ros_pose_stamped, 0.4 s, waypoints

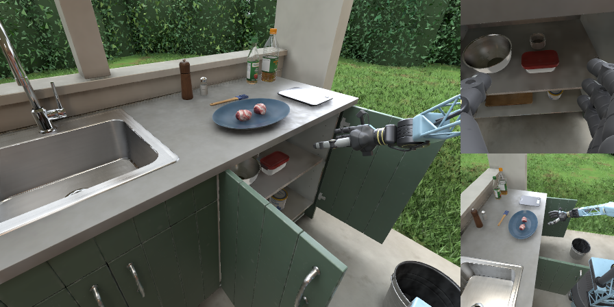R 473 671 299, 1 87 -49, 99 -8 -11, 132, tips 0 -79 176, 30 77 178, 0 77 178, -30 77 178. Camera -371 329 764, 55 63 -55, 76 -65 1
pose: {position: {x: 0.4728, y: 0.6706, z: 0.2992}, orientation: {x: -0.652, y: -0.568, z: -0.336, w: 0.374}}
gripper: {position: 0.1320}
thumb: {thumb_x: 0.0000, thumb_y: -0.0787, thumb_z: 0.1760}
index: {index_x: 0.0303, index_y: 0.0767, index_z: 0.1783}
middle: {middle_x: 0.0000, middle_y: 0.0767, middle_z: 0.1783}
ring: {ring_x: -0.0303, ring_y: 0.0767, ring_z: 0.1783}

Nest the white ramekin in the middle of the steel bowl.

pose: {position: {x: 0.4727, y: 0.6705, z: 0.1994}, orientation: {x: -0.652, y: -0.568, z: -0.336, w: 0.374}}
index: {index_x: 0.0303, index_y: 0.0766, index_z: 0.1784}
middle: {middle_x: 0.0000, middle_y: 0.0766, middle_z: 0.1784}
ring: {ring_x: -0.0303, ring_y: 0.0766, ring_z: 0.1784}
